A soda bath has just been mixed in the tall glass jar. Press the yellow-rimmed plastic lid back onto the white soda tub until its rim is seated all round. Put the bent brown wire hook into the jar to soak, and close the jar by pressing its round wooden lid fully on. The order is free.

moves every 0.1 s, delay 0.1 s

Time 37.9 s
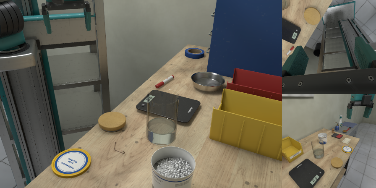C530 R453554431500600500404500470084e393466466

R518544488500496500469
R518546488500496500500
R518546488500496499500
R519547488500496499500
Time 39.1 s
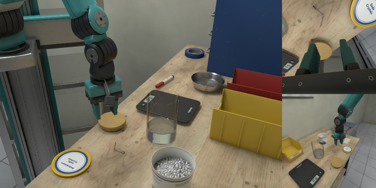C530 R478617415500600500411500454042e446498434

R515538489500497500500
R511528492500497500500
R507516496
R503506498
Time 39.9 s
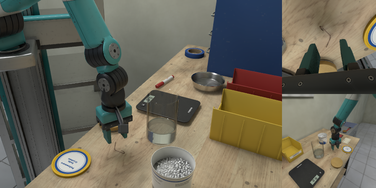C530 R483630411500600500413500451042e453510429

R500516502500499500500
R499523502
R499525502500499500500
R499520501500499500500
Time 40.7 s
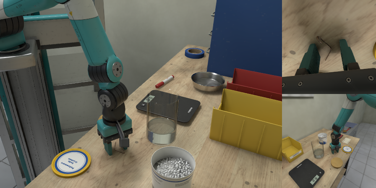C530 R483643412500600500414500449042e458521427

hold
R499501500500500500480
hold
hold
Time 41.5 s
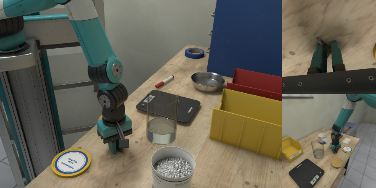C530 R483643412500600500414500449013e458521427

hold
R501493501500498500497
R503483501500495500497
R505468502500491500506
R507459502500488500500
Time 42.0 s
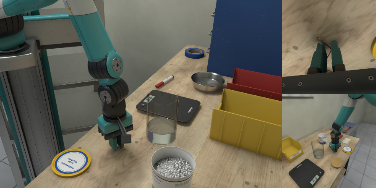C530 R484636412500600500418500443013e456515429

R508454503500487500500
R509452503500486500500
R509450504500486500500
R509452504500486500500
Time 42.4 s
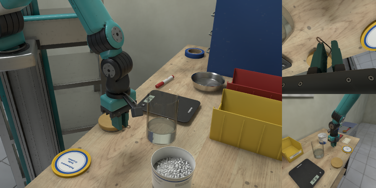C530 R488615414501600500432500427013e449500435

R512455505500486501500
R518456508500484501500
R526465513500484500500
R532475518501484500500
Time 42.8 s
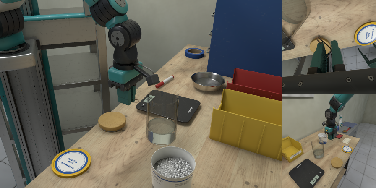C530 R495597417500600500450500413013e445492442

R536486522500485500500
R536495523500487500500
R530500520500491500500
R519501514500494500500
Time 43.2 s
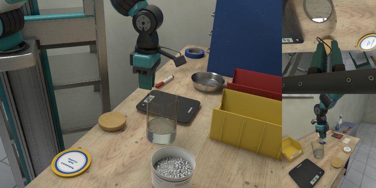C530 R510593427499600500467500405013e451496447

R510500508
hold
hold
hold
R508505497
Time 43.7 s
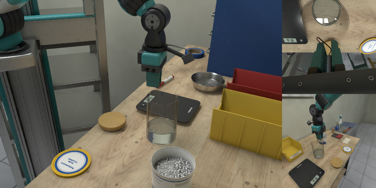C530 R512593429500600500470500405013e452498448

R516510494
R517519493
R513525495500500499500
R507529497
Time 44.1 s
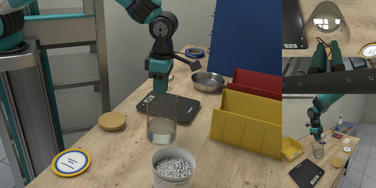C530 R519601426500600500470500405013e458506446

R502529499
R500527500
R500522500500500500513
R500513500
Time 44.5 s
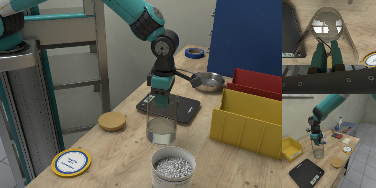C530 R519612426500600500470500405014e462513445

hold
hold
hold
hold
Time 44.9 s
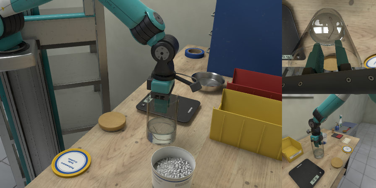C530 R519613426500600500470500405026e462513445

hold
hold
hold
R500490500
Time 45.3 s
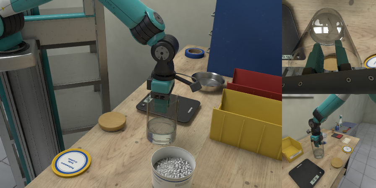C530 R519613426500600500470500405026e462513445

R500479501
R499465501
R495457502
R481465509500502500500
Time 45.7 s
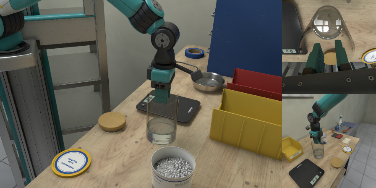C530 R518600426500600500470500405026e457505446

R466480517500504500540
R457493521500505500540
R455502521500505501540
R454511521500505501537
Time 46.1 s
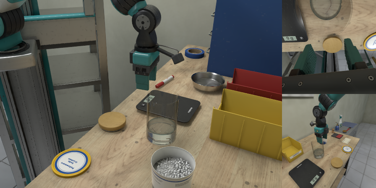C530 R501595435500600500463500407076e447491451

R458520519500504500500
R461529518501504500500
R466535516501503500500
R469539515500503500500
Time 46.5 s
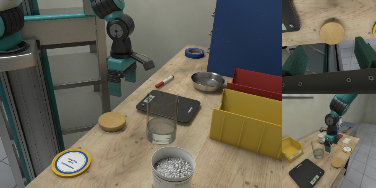C530 R484607442501600500458500409094e446490453

R470540514500503501500
R471539513500502501500
R472537512500502500500
R478530510500502500500
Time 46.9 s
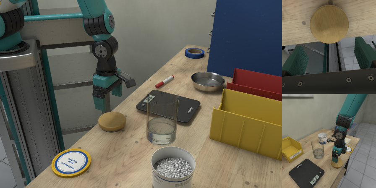C530 R472624448500600500455500411094e454498452

R485520506
R492510503500501500500
hold
hold
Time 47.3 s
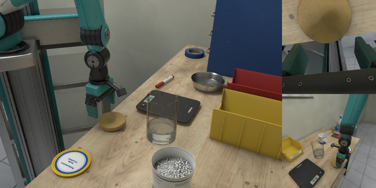C530 R467630450500600500453500412094e457502452

hold
R500508500
R500516501
R500522500
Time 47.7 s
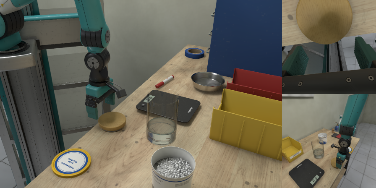C530 R468633450500600500453500412094e459505452

R500522500
R503518498
R505511498
R504505498
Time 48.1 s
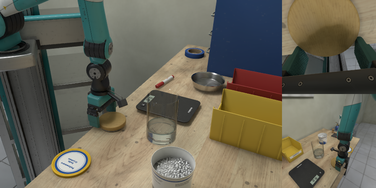C530 R468641449500600500453500412094e463513451

hold
hold
R500500500500500500460
R500500500500500500460
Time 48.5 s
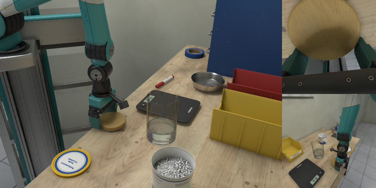C530 R469641449500600500453500412093e463513450

R500500500500500500460
hold
hold
hold
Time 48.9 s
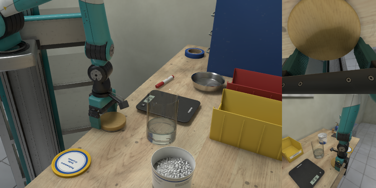C530 R469641449500600500453500412092e463513450

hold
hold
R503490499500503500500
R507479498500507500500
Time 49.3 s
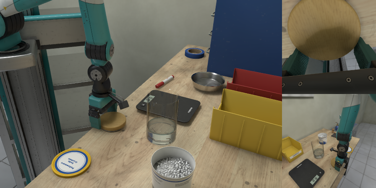C530 R470639449500600500452500412092e463512450

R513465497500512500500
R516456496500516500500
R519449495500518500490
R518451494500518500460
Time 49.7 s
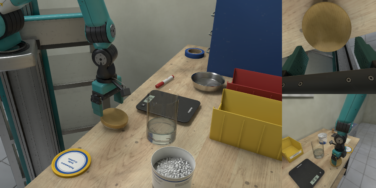C530 R476621447500600500434500425094e453497453

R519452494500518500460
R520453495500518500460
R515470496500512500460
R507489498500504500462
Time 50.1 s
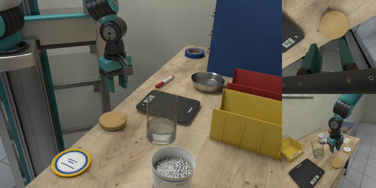C530 R484603445501600500418500443018e443487455

hold
hold
R496508502500497500540
R490517505500494500540
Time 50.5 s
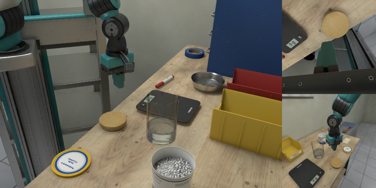C530 R483604445500600500419500442000e444487455

R483529509500491500540
R479538511500488500540
R477542512500486500540
R476540511500486500535
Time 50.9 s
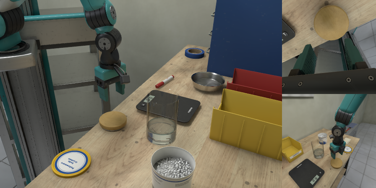C530 R475619449500600500429500429079e451495455

R480532509500489500500
R487522506500493500500
R494511503500496500500
hold
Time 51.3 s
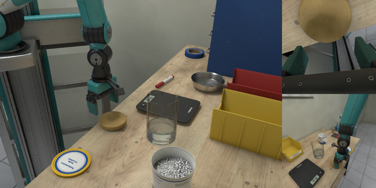C530 R469630452500600500439500421094e458502455

R500500500
hold
R500501500
R500508500
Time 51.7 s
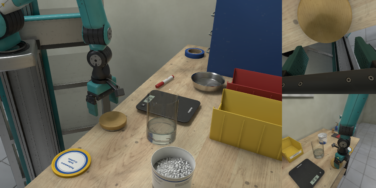C530 R469630452500600500439500421094e458502455

R500516500
R500522499
R501524499
R504518497
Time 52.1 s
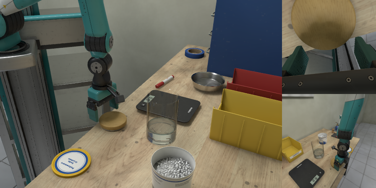C530 R469638452500600500439500421094e463511453

R505509496
R504503497
hold
R500500500
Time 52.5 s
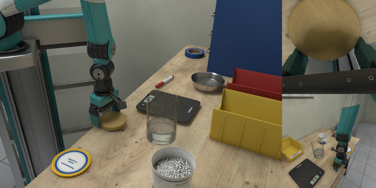C530 R471641451500600500439500421094e464513452

R500500500500500500490
R500500500500500501490
R500500500500500501490
R500500500500500500500
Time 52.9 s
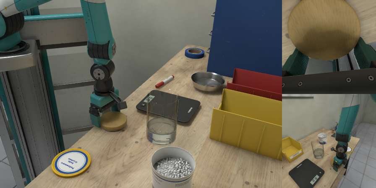C530 R471641451500600500439500421092e464513452

hold
R500495500
R500490500
R500487500
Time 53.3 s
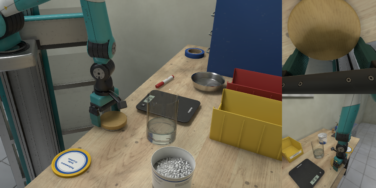C530 R471639451500600500439500421092e463511452

R500488500
R500492500
hold
hold
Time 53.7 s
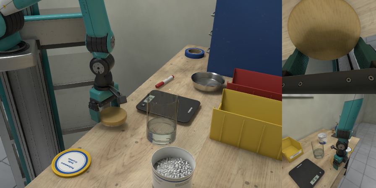C530 R471635451500600500439500421092e461508453

R503491499500503500500
R507481498500506500500
R512469496500510500500
R516461495500513500500
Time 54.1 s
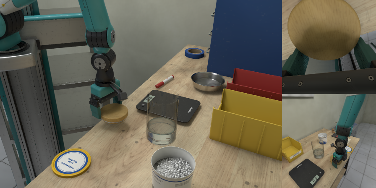C530 R474628450500600500432500427092e457502454

R517454495500514500500
R518454494500515500500
R520454493500516500500
R522456493500515500500
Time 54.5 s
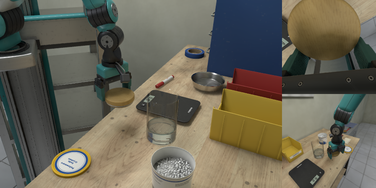C530 R481610448500600500419500442092e448492455

R528463491500515500500
R536470488500515500500
R542481486500513500500
R545491485500512500500
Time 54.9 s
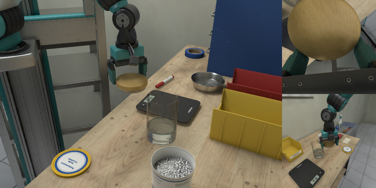C530 R494595443500600500408500461092e443487456

R547500485500511500500
R544503486500509499500
R535504489500506499500
R524503492500504500500
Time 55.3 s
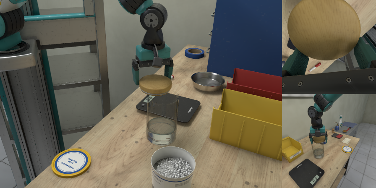C530 R515595437500600501403500476092e454498452

R512501496499502500500
hold
R500500500500500499500
R500500500
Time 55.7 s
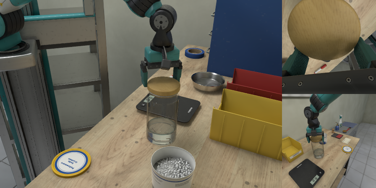C530 R518595435500600500402500478092e456501451

hold
R500500500
R500506500
R499511500
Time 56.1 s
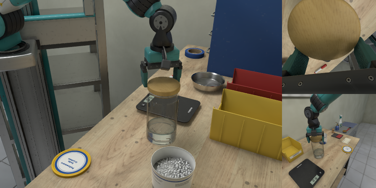C530 R518596435500600500402500478092e456501451

R499511500
R500509500
R500507500
R500505501
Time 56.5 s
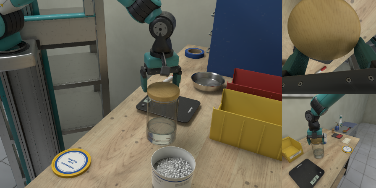C530 R518600435500600500402500478092e457503451

hold
R500501500
hold
hold
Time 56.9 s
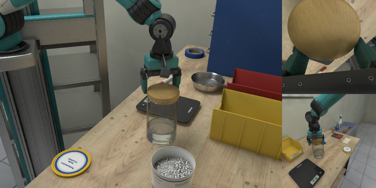C530 R518601436500600500402500478092e458504451

R500500500500500500510
hold
R500498500
R500491501
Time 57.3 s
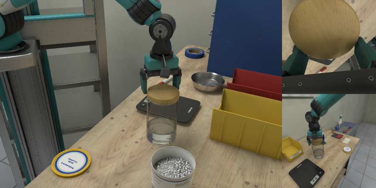C530 R518601436500600500402500478094e458504451

R500484501
R501484497
R502487491
R503492485
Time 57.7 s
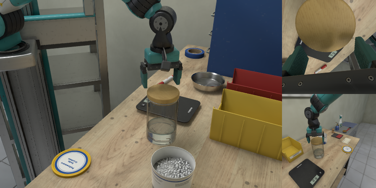C530 R518595434500600500402500478094e456501451

R504498482500500500461
R503506484
R502511489
R502512494
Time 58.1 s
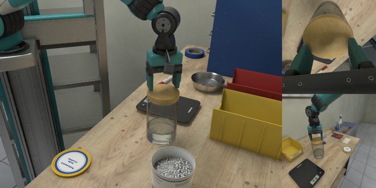C530 R519596428500600500402500478055e457504447

R501511497
R500510500
R499513500
R499517500
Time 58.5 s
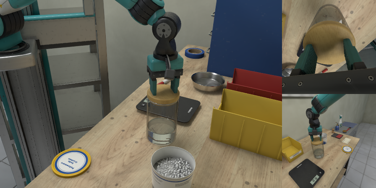C530 R520598427500600500402500478055e458505447

R499520500
R499521500
hold
hold
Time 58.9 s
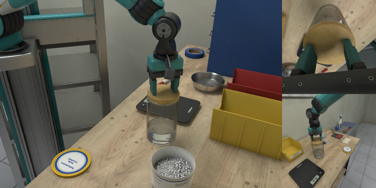C530 R520598427500600500402500478055e458506447

R499510500
R498500499500501500500
R490487491500503498500
R480476482501505497500
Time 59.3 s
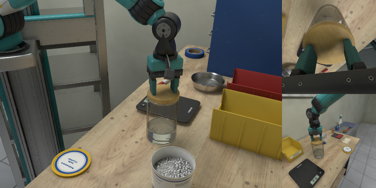C530 R518596425501600500402501480055e456503446

R469480475501507495500
R462493471501508494460
R457502468500510493460
R459509469500511493460
